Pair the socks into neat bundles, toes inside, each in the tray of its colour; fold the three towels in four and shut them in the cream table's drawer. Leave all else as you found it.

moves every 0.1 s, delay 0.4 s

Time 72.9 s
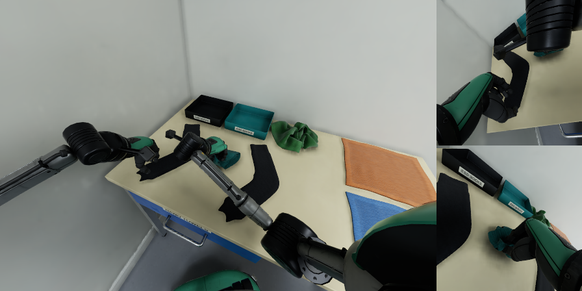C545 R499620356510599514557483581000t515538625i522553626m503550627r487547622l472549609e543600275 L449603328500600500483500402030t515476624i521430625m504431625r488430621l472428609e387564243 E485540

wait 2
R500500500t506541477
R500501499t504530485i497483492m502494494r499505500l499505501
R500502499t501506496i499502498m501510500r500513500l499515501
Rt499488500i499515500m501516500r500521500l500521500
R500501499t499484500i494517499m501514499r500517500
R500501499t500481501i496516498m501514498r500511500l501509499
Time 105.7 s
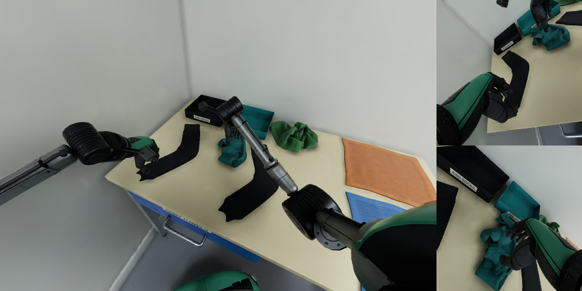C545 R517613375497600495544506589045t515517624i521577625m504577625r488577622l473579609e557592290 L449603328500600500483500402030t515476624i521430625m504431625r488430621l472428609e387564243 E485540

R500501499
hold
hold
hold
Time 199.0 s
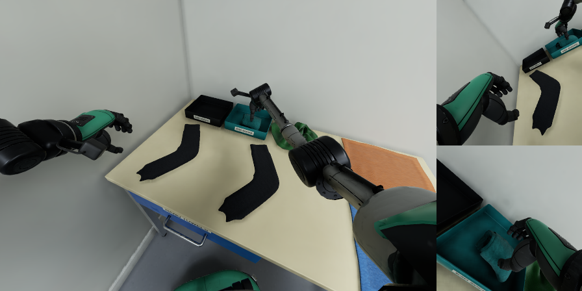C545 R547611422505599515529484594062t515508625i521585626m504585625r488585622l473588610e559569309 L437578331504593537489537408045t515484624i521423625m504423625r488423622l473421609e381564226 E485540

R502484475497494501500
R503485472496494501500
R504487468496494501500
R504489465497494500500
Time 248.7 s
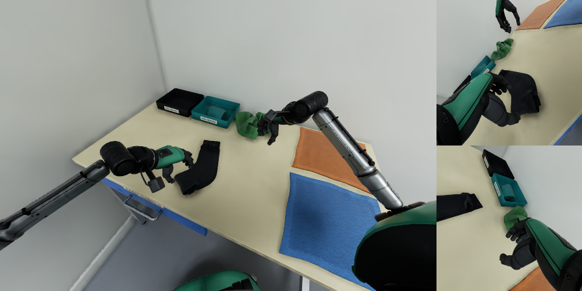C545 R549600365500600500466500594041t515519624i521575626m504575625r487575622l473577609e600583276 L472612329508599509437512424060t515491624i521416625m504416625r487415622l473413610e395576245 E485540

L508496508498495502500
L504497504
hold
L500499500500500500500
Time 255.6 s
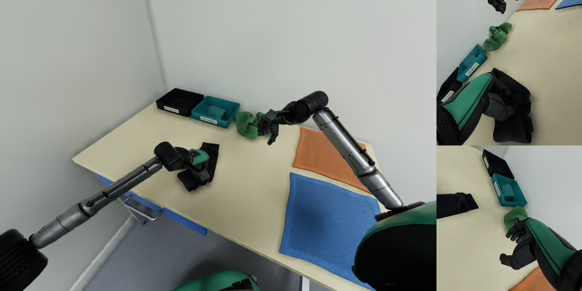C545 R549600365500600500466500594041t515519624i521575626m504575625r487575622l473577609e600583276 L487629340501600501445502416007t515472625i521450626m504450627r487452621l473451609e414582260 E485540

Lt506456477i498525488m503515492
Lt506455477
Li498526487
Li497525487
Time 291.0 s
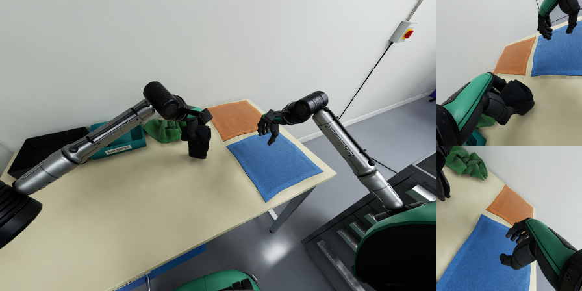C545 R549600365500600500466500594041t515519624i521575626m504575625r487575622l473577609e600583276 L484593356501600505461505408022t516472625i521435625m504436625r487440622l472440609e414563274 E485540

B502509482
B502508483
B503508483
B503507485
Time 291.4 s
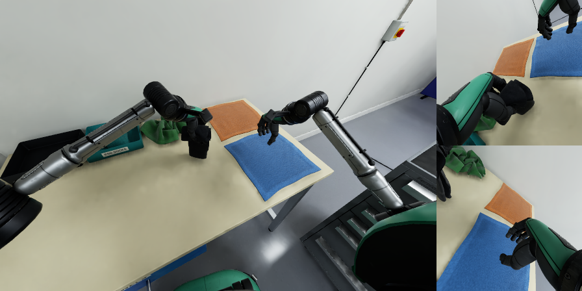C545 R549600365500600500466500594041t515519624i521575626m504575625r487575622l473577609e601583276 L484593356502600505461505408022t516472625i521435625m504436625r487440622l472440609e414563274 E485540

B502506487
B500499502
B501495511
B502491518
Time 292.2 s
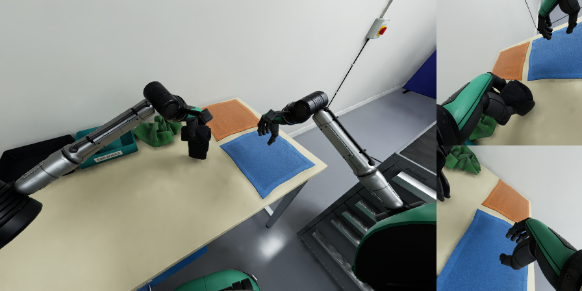C545 R549600365500600500466500594041t515519624i521575626m504575625r487575622l473577609e601583276 L484593356502600505461505408022t516472625i521435625m504436625r487440622l472440609e415563274 E485540

hold
hold
hold
hold
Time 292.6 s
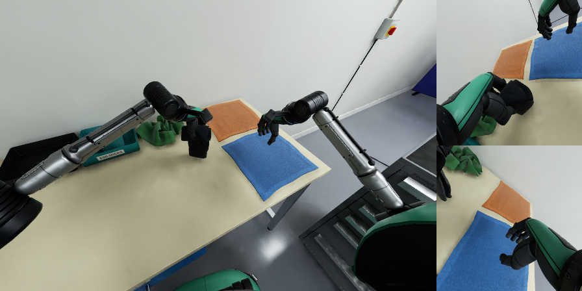C545 R549600365500600500466500594041t515519624i521575626m504575625r487575622l473577609e600583276 L484593356501600505461505408022t516472625i521435625m504436625r487440622l472440609e414563274 E485540

hold
hold
hold
hold
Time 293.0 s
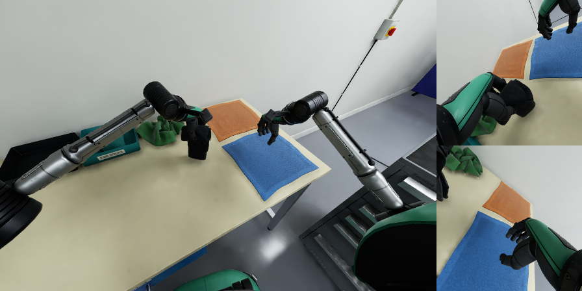C545 R549600364500600500466500594041t515519624i521575626m504575625r487575622l473577609e600583276 L484594356501600505461505408022t516472625i521435625m504436625r487440622l472440609e414563274 E485540

hold
hold
hold
E506501
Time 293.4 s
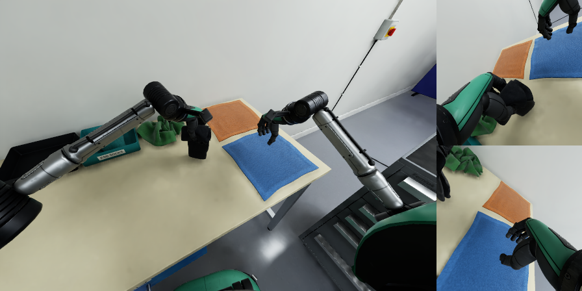C545 R549600365500600500466500594041t515519624i521575626m504575625r487575622l473577609e600583276 L484593356502600505461505408022t516472625i521435625m504436625r487440622l472440609e414563274 E485540

E527502
E559504
E591505
E611506
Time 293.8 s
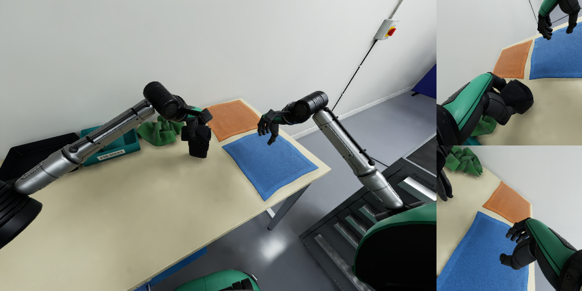C545 R549600365500600500466500594041t515519624i521575626m504575625r487575622l473577609e600583276 L484593356502600505461505408022t516472625i521435625m504436625r487440622l472440609e414563274 E485540

E611506
E591505
hold
hold
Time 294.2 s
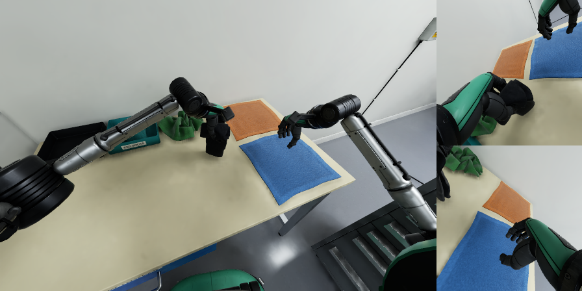C546 R571600354500600500483500598041t515519624i521575626m504575625r487575622l473577609e607582258 L506593357502600504446505416022t516472625i521435625m504436625r487440622l472440609e423563288 E495541

hold
hold
hold
hold
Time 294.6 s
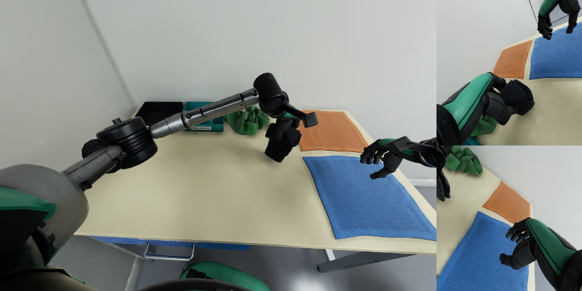C547 R614599318500600500522500597041t515519624i521575626m504575625r487575622l473577609e609582215 L555593345504600503417505444022t516472625i521435625m504436625r487440622l472440609e452562314 E518542

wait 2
E501505
E501524
E500555
E500584
E500597
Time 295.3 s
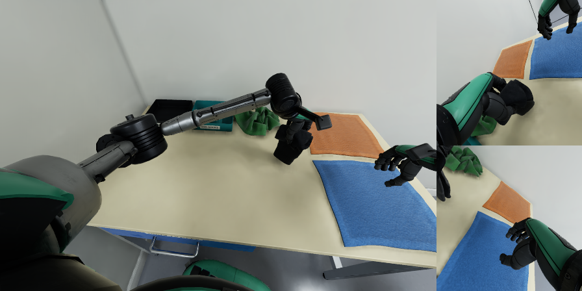C547 R617599314500600500526500597041t515519624i521575626m504575625r487575622l473577609e609582211 L559593344504600503415505447022t516472625i521435625m504436625r487440622l472440609e455562316 E520542

E500587
E500558
hold
hold
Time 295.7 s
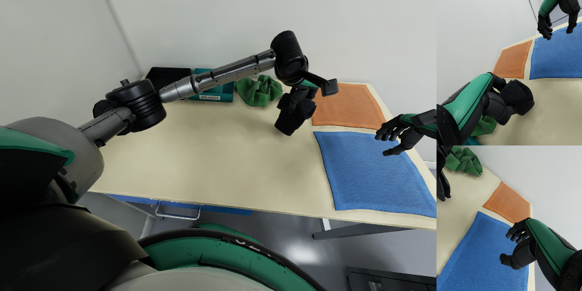C559 R617596316500600500526500597041t515519624i521575626m504575625r487575622l473577609e609578214 L559589346504600503415505447022t516472625i521435625m504436625r487440622l472440609e455559319 E520554

hold
hold
hold
hold
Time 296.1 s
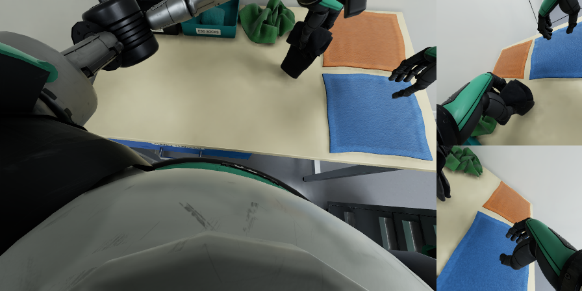C573 R617593321500600500526500597041t515519624i521575626m504575625r487575622l473577609e609575218 L559586350504600503415505447022t516472625i521435625m504436625r487440622l472440609e455555323 E520568

E500497
E500478
E500449
E500418
E500403
E500411
E500439
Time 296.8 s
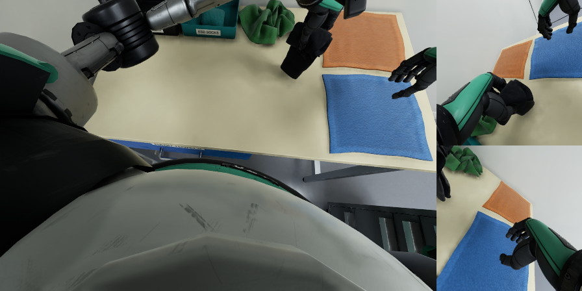C572 R617593320500600500526500597041t515519624i521575626m504575625r487575622l473577609e609575218 L559586350504600503415505447022t516472625i521435625m504436625r487440622l472440609e455556323 E520567

hold
hold
hold
hold
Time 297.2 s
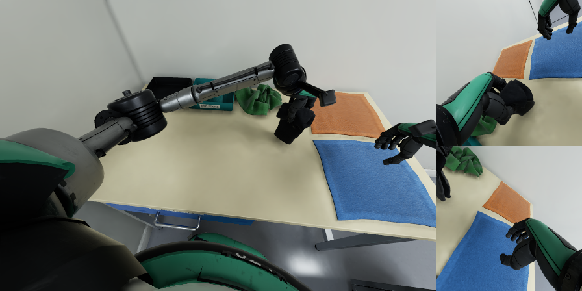C551 R617598314500600500526500597041t515519624i521575626m504575625r487575622l473577609e609581212 L559592344504600503415505447022t516472625i521435625m504436625r487440622l472440609e455561317 E520546

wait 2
L494498501500499500500
L487496503500497500500
L478494506500495500500
L471492508500494500500
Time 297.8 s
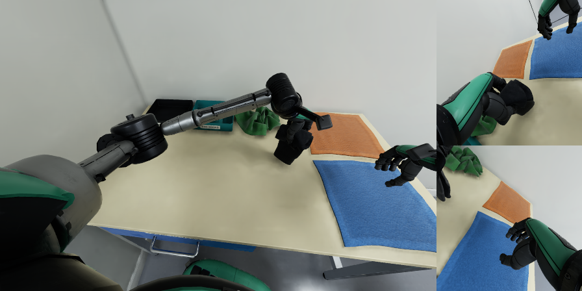C547 R617599314500600500526500597041t515519624i521575626m504575625r487575622l473577609e609582211 L559593343504600503415505447022t516472625i521435625m504436625r487440622l472440609e455562316 E520542

L464490511500493500500
L460489513500492500500
L458489515500491500500
L458490516500491500500
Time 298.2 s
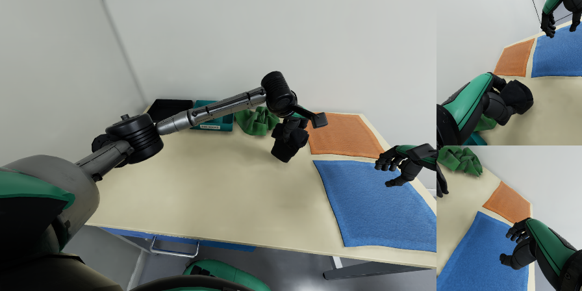C547 R617600314500600500526500597041t515519624i521575626m504575625r487575622l473577609e609582211 L554592345504600503417505444022t516472625i521435625m504436625r487440622l472440609e451562316 E520542

L459490516499491500500e468492496
L459491516499491500500e469491496
L460491517500491500500
L460491517500491500500
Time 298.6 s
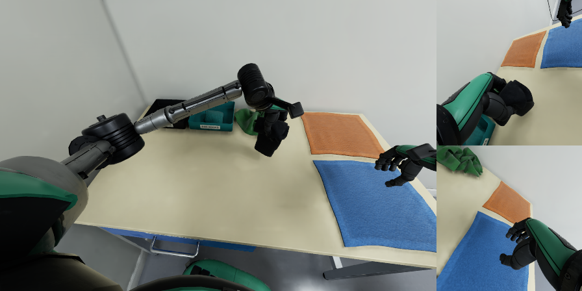C547 R617599314500600500526500597041t515519624i521575626m504575625r487575622l473577609e609582211 L539588350504600504424506435022t516472625i521435625m504436625r487440622l472440609e439562316 E520542

L460492519500491500500
L460493519500491500500
L461494519500491501500
L462494519500491501500
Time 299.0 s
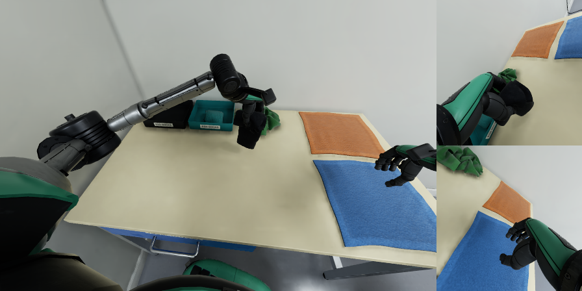C547 R617599313500600500526500597041t515519624i521575626m504575625r487575622l473577609e609582211 L523584356504600504433505426022t516472625i521435625m504436625r487440622l472440609e426559314 E520542

L462495520500491500500
L462496520500490500500
L462497521500490500500e482490491
L462498521500491500500
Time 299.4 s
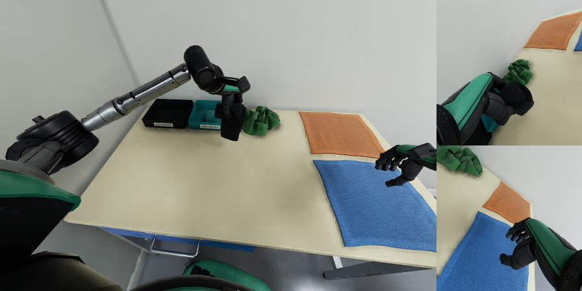C547 R617599313500600500526500597041t515519624i521575626m504575625r487575622l473577609e609582211 L507581363503600505443506418022t515472625i521435625m504436625r487440622l472440609e416556310 E520542

L462498521500491500500
L463499521500491500500
L462499523500492500500
L459500525500492501500
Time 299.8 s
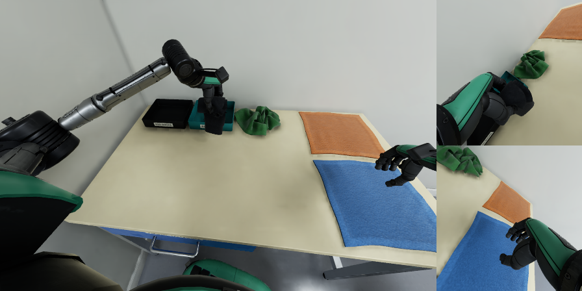C547 R617599314500600500526500597041t515519624i521575626m504575625r487575622l473577609e609582211 L492579371502600505454505411022t515472625i521435625m504436625r487440622l472440609e408554306 E520542

L458501527500492501500
L458501529500492500500
L458501530500492500500
L458500530500492500500
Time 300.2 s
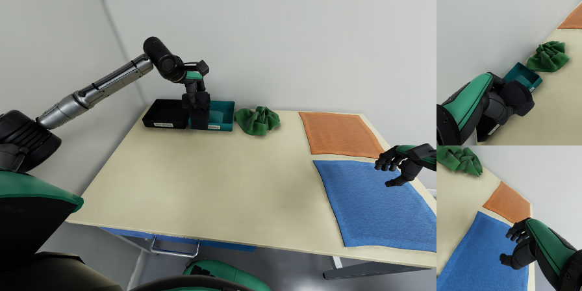C547 R617599314500600500526500597041t515519624i521575626m504575625r487575622l473577609e609582211 L477579380502600505465506407022t515472625i521435625m504436625r487440622l472440609e403551303 E520542

L460500531501492500500
L462501531501492500500
L466502530500492501500e509497508
L471502528500492501500
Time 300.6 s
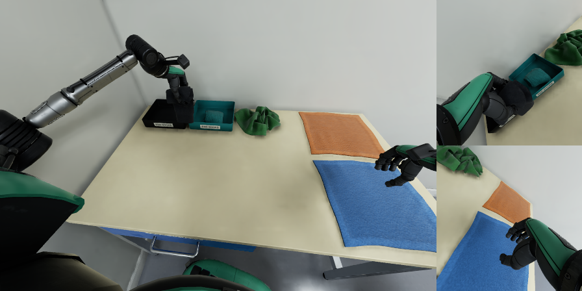C547 R617599314500600500526500597041t515519624i521575626m504575625r487575622l473577609e609582211 L460580391501600505475505403022t515472625i521435625m504436625r487440622l472440609e401550302 E520542

L477501527501492501500
L482504525501493500500
L488510523500494500500
L493518521500496501500
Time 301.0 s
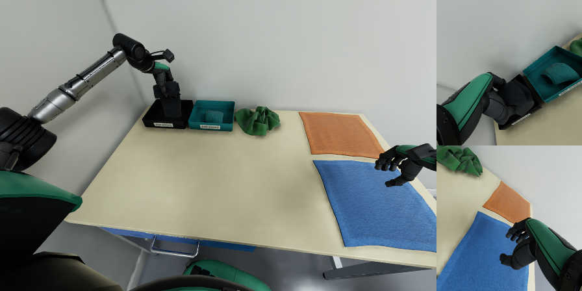C547 R617599314500600500526500597041t515519624i521575626m504575625r487575622l473577609e609582211 L444580404501600505486505401022t515472625i521435625m504436625r487440622l472440609e403549304 E520542

L497530519501498501500
L498540518
L499541515503500500500
L500534513505500500500
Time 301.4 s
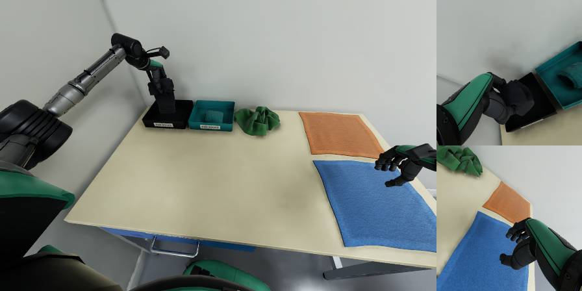C547 R617600314500600500526500597041t515519624i521575626m504575625r487575622l473577609e609582211 L436582414501600505496505400022t515472625i521435625m504436625r487440622l472440609e409549309 E520542

L500524509506500500500
L500517506505500500500
L500508503
hold
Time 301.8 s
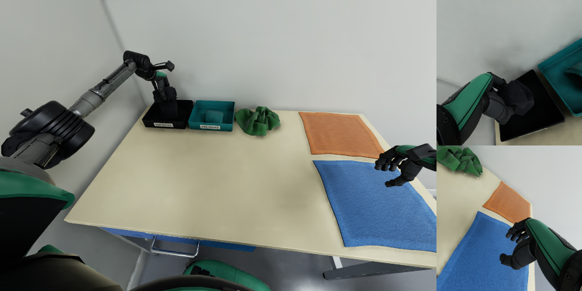C547 R617600314500600500526500597041t515519624i521575626m504575625r487575622l473577609e609582211 L435596422500600506497506400022t515472625i521435625m504436625r487440622l472440609e417553312 E520542

hold
hold
hold
hold
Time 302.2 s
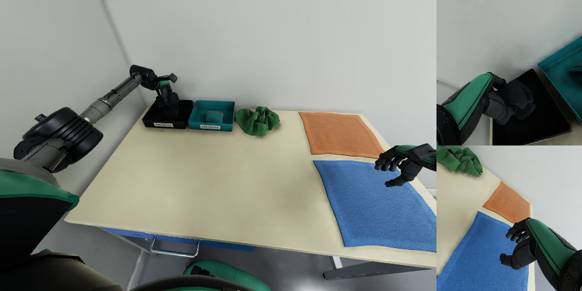C547 R617599314500600500526500597041t515519624i521575626m504575625r487575622l473577609e609582211 L435604425500599512497512401022t515472625i521435625m504436625r487440622l472440609e419556312 E520542

hold
hold
hold
hold
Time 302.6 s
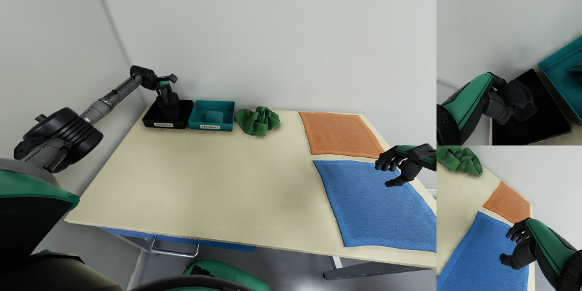C547 R617600314500600500526500597041t515519624i521575626m504575625r487575622l473577609e609582211 L435603425500599513497513401022t515472625i521435625m504436625r487440622l472440609e419556312 E520542

hold
L501502501
L501504503501500500500
L501507505502500500500
L500509506503500500500
L500513507504500500500
L501515508504500500500
L501515508504500500500
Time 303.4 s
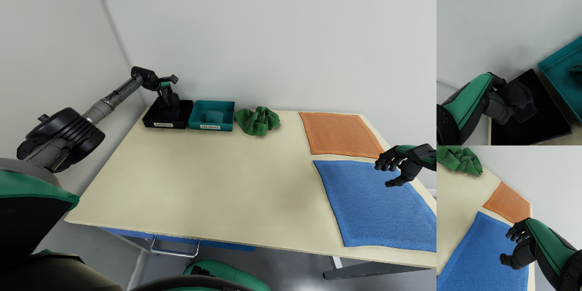C547 R617600314500600500526500597041t515519624i521575626m504575625r487575622l473577609e609582211 L435605426500599513497513401022t515472625i521435625m504436625r487440622l472440609e420556312 E520542

L501515508504500500500
L500517507504500500500
L501518506504500500500
L501517504504500500500
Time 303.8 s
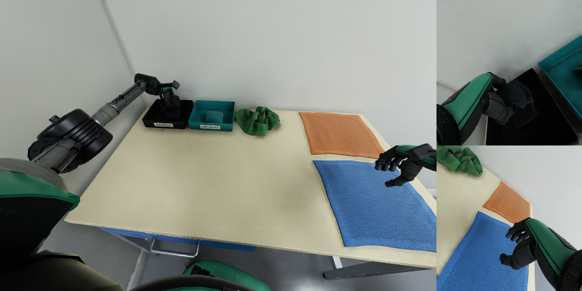C547 R617599314500600500526500597041t515519624i521575626m504575625r487575622l473577609e609582211 L435610429500598518497518402022t515472625i521435625m504436625r487440622l472440609e423558313 E520542

L500515502503500500500
L499512498500500500500
L499508494496500500500
L499505492495500500500
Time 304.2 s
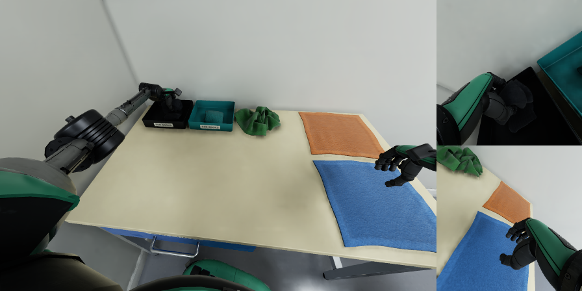C547 R617600314500600500526500597041t515519624i521575626m504575625r487575622l473577609e609582211 L435617432500597523497523403022t515472625i521435625m504436625r487440622l472440609e429559315 E520542

L499502492496500500500
L499501495
hold
hold
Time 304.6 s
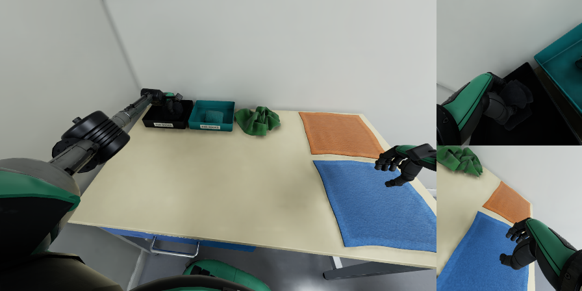C547 R617600314500600500526500597041t515519624i521575626m504575625r487575622l473577609e609582211 L435621431501598522497522402022t515472625i521435625m504436625r487440622l472440609e432561315 E520542

hold
hold
hold
hold
hold
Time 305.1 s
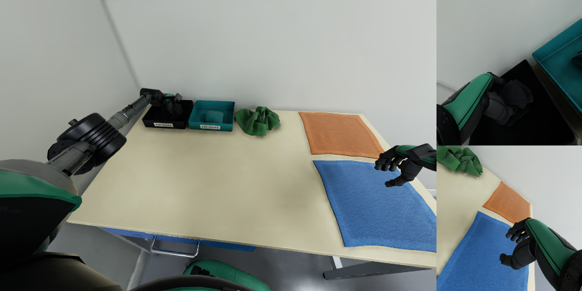C547 R617600314500600500526500597041t515519624i521575626m504575625r487575622l473577609e609582211 L435622429501598519497519402022t515472625i521435625m504436625r487440622l472440609e430561314 E520542

Lt500498499i500501500m499500500l500499500
Lt500505500i500494501m500493501r500492501l499491502
L500500499t500515500i500484501m500483501r501485501l499482502
Lt500519500i500480500m500480500r501480500l500476500
L500500499499500500500t500517499i500484499m500485499r500480499l501484499
L500499499t500509499i500492499r500488499l502490498
Lt500503500r500493499l501495499
L499500498
L500500498499500500500
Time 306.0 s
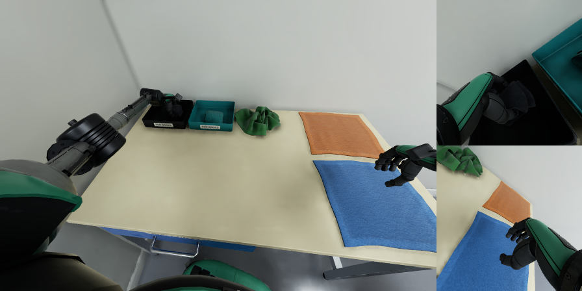C547 R617600314500600500526500597041t515519624i521575626m504575625r487575622l473577609e609582211 L435622429501598519497519402048t515485625i521422626m504421626r488427623l471423611e429561314 E520542

hold
L500499499
hold
L500499498499500500500
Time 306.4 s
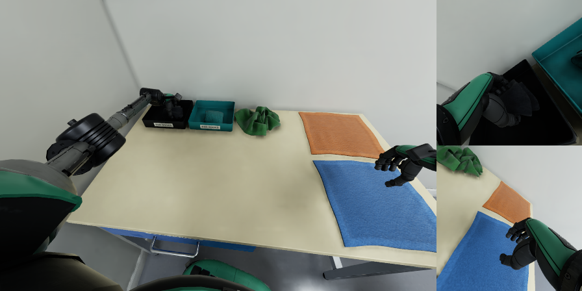C547 R617600314500600500526500597041t515519624i521575626m504575625r487575622l473577609e609582211 L435622429501598519497519402064t515493624i521414625m504414625r488414621l473411609e429561314 E520542

hold
hold
L500500499
L500500499499500500500
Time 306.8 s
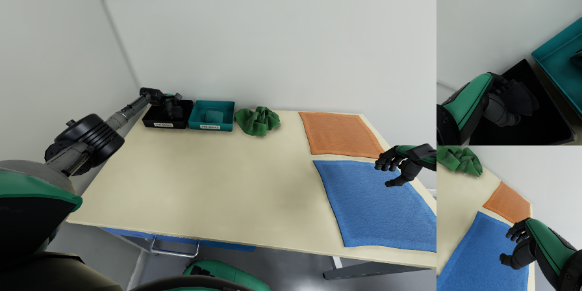C547 R617600314500600500526500597041t515519624i521575626m504575625r487575622l473577609e609582211 L435622428501598518497518402064t515493625i521414625m504414625r488413621l473411609e428561314 E520542

hold
L500499499
hold
hold
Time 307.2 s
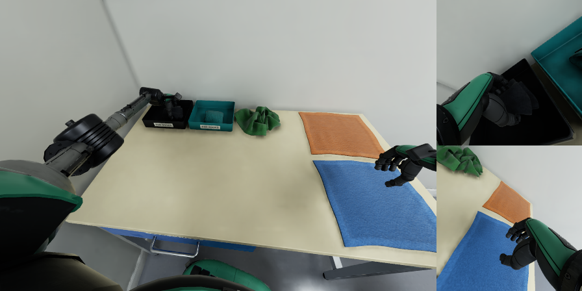C547 R617600314500600500526500597041t515519624i521575626m504575625r487575622l473577609e609582211 L435622428501599517497517401064t515493625i521414625m504414625r488413621l473411609e428561313 E520542

hold
L500496500
L500491500
L499484500
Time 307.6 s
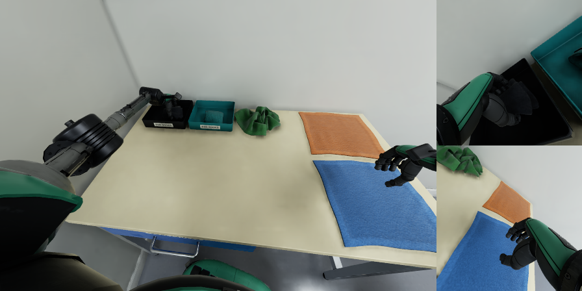C547 R617600314500600500526500597041t515519624i521575626m504575625r487575622l473577609e609582211 L435622427501599516497516401064t515493625i521414625m504414625r488413621l473411609e428561313 E520542

L499479499499500500500
L499476499
L500474499499500500500e489489501
L501474498499500500500
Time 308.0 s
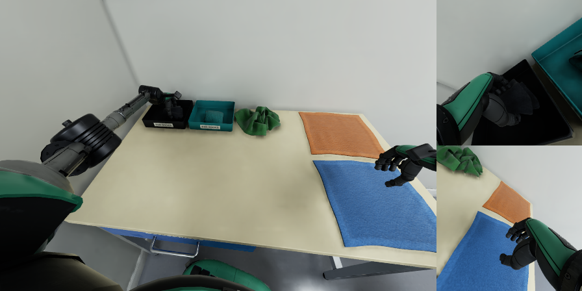C547 R617600314500600500526500597041t515519624i521575626m504575625r487575622l473577609e609582211 L435620427501599516497516401064t515493625i521414625m504414625r488413621l473411609e427561313 E520542

L500475495498500500500
L501477490497500500500
L501479485497500500500
L502482481
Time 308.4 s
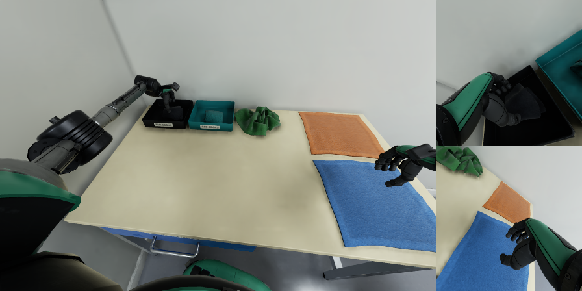C547 R617600314500600500526500597041t515519624i521575626m504575625r487575622l473577609e609582211 L435610427500599515497515401064t515493625i521414625m504414625r488413621l473411609e423558313 E520542

L501485481498500500500
L502489484
L502492488498500500500
L501497493
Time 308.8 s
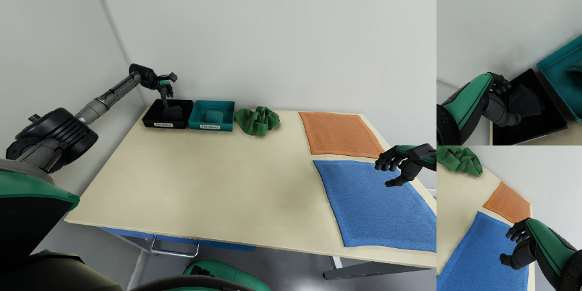C547 R617599314500600500526500597041t515519624i521575626m504575625r487575622l473577609e609582211 L436601422500599511497511401064t515493625i521414625m504414625r488413621l473411609e417556311 E520542

hold
hold
hold
hold
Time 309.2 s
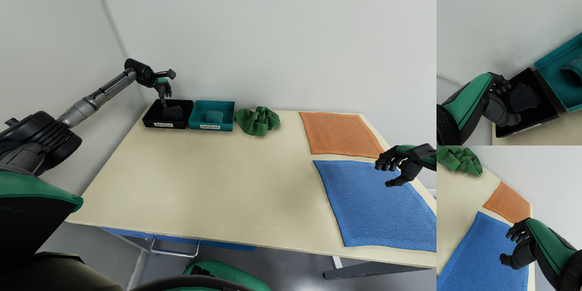C547 R617599314500600500526500597041t515519624i521575626m504575625r487575622l473577609e609582211 L436597416500600509497509400064t515493625i521414625m504414625r488413621l473411609e410555307 E520542

L500499500
R500500501t500497500i500503500m500503500r500504500l500504500 L501499499t500496500i500504500m500504500r500504500l500502500
R498499503500499500500t500495500i500505500m500505500r500505500l500505500 L506498497500501500500t500495500i500505500m500505500r500505500l500503500
R496499507500498500500 L512497494500502500500i500505500m500505500r500505500l500503500
R494498511500497500500 L520495491500503500500t500496500i500504500m500504500r500504500l500504500
R492498515501496500500 L526494488499505500500t500495500m500501500l500504500
